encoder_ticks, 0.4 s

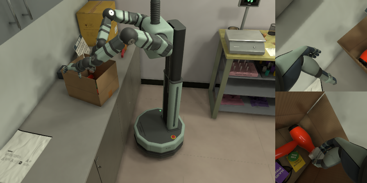R joints 117 -6 42 87 64 -5 32, 542 -88 991, -11 -2 -99, 80 -59 -7, 32, tips 12 17 104, 17 61 105, 4 61 105, -11 60 102. L joints 130 20 11 83 -24 -8 -37, 658 142 1130, 24 -30 -92, -77 52 -37, 81, tips 12 11 103, 18 -90 104, 3 -89 105, -11 -90 102. Torso joints 823. Base. Camera 507 1332 1895, -17 -75 -64, -97 26 -4
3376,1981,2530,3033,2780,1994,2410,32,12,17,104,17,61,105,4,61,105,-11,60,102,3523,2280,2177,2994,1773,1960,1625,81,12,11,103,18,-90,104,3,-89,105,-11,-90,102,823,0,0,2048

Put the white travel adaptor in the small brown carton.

3225,1942,2474,2991,2763,2069,2494,17,13,31,101,18,53,103,4,57,104,-10,56,102,3522,2281,2177,2994,1773,1960,1624,81,13,11,104,18,-90,104,3,-89,105,-11,-90,102,823,0,0,2048
